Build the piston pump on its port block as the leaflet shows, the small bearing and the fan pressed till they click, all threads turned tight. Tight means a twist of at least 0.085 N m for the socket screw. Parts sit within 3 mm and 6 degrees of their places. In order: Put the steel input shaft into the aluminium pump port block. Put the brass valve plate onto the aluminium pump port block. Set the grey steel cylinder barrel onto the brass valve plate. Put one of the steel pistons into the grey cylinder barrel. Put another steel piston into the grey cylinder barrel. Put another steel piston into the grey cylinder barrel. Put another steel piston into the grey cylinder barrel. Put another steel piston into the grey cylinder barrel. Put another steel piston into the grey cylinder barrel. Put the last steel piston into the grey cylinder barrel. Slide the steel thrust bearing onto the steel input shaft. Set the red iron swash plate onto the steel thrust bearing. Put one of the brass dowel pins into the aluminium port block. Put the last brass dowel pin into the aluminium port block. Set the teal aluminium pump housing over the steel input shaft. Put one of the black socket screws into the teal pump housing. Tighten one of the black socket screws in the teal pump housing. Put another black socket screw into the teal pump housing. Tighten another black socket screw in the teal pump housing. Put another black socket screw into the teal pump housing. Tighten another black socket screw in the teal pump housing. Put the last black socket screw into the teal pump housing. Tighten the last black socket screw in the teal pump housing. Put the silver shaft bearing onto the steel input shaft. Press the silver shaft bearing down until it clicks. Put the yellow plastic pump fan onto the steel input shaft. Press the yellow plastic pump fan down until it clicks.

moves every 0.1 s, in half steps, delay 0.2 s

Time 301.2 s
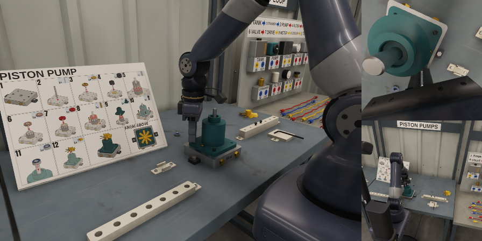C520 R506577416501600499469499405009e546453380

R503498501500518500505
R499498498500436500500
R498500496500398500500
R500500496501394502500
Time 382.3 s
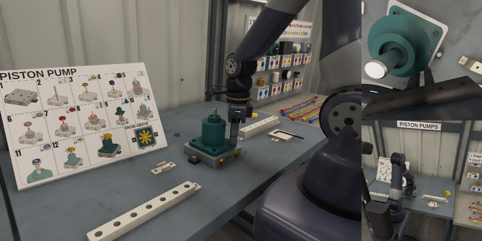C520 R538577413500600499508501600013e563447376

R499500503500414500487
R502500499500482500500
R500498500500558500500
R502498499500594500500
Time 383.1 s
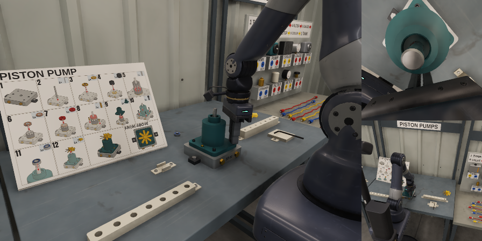C520 R538577413500600499493501600008e562447376

R497498499501594502500
R498498501500560500500
hold
hold
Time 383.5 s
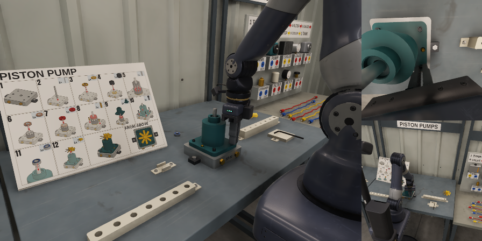C520 R537577412500600499563501578008e563446376

hold
R500498504501458502510
R503498505501416502505
R503498505500398500500
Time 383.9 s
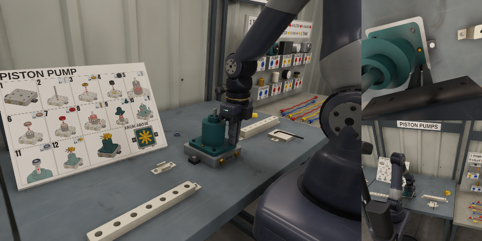C520 R537577412500600499570501572008e562446376

R502500504500398500500
R502500504500400500500
R502500504501400502500
R499500503501400502500
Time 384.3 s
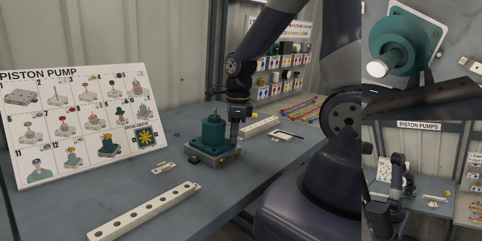C520 R537577414500600499499501600013e562447376

R499500503500414500487
R500500500500484500500
R502498499500558500500
R501498497500594500500
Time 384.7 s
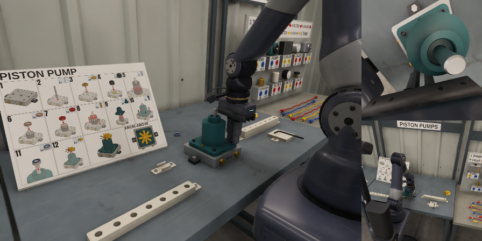C520 R537577414500600499440501580009e562447377

R501498497500602500500
R499498498500602500500
R499498498502602499500
R497498499502602499500
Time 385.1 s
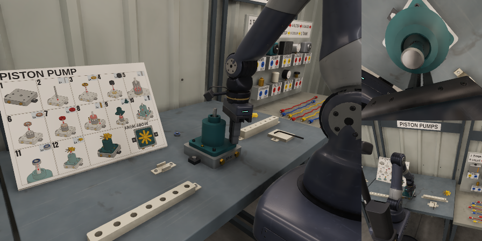C520 R538577413500600499503501600009e563447376

R497498499500586500510
R499498503501516502505
R500498504501442502500
R504500503500408500500
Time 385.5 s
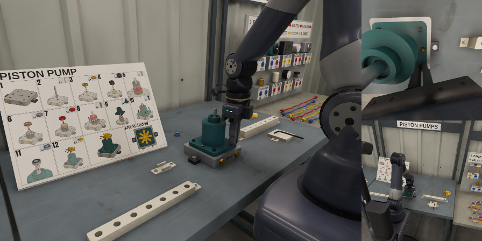C520 R537577413500600499562501579014e563446376

R502500504500400500500
R502500504500400500500
R502500504500400500500
R499500503500400500500
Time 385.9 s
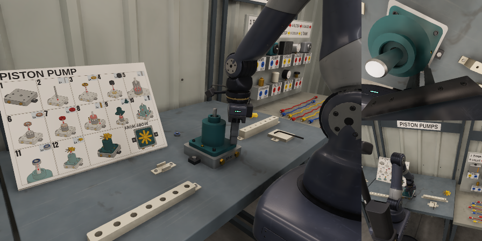C520 R537577414500600499499501600014e563447376

R499500503500412500486
R500498500500484500500
R504498498500560500500
R502498499501594502500
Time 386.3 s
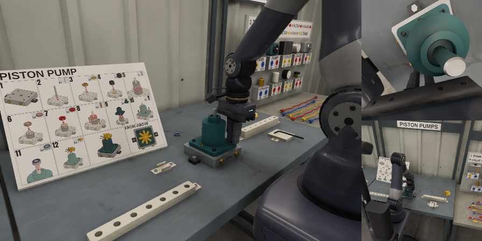C520 R537577414500600499441501581013e562447377

R501498497501600502500
R499498498500602500500
R499498498500600500500
R497498499502600499500
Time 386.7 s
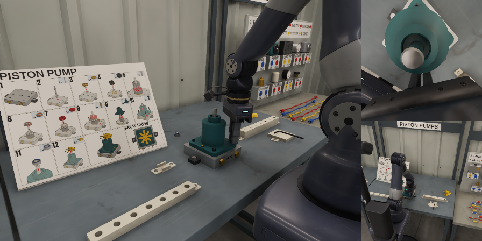C520 R538577413500600499494501600008e563447376

R497498499502588499510
R499498503500518500505
R504500503500442500500
R504500503500408500500
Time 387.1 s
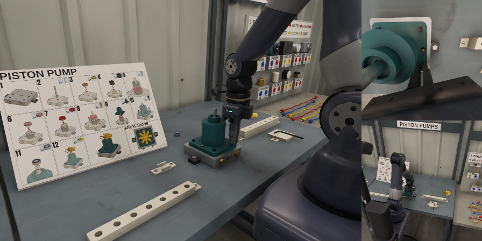C520 R537577413500600499562500578018e562446376

R502500504500398500500
R502500504500400500500
R501498502500400500500
R499498503500400500500
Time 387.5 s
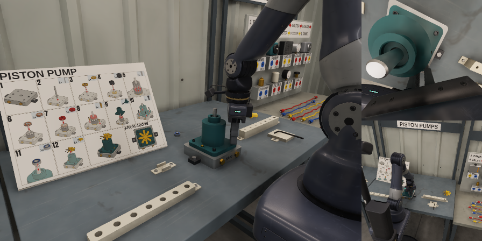C520 R537577414500600499508501600013e562447376

R499500503498414501486
R501500502498484501500
R502500499500558500500
R501498497503594501500
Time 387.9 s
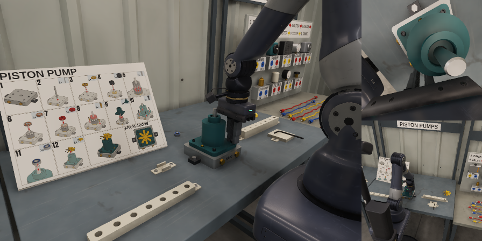C520 R537577414500600499441501581013e562447377

R501498497503602501500
R499498498500602500500
R499498498500600500500
R497498499500600500500
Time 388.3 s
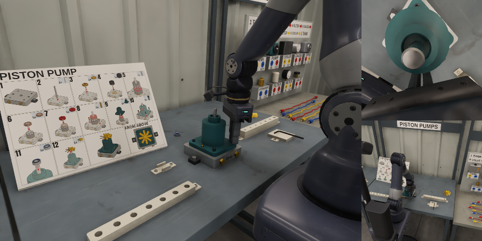C520 R538577413500600499494501600008e563447376

R497498499500588500510
R499498503501516502505
R500498504501440502500
R504500503500406500500
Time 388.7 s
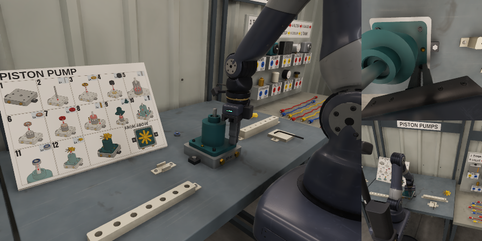C520 R537577413500600499562501578013e563446376

R502500504500402500500
R502500504500402500500
R502500504500400500500
R499500503500400500500
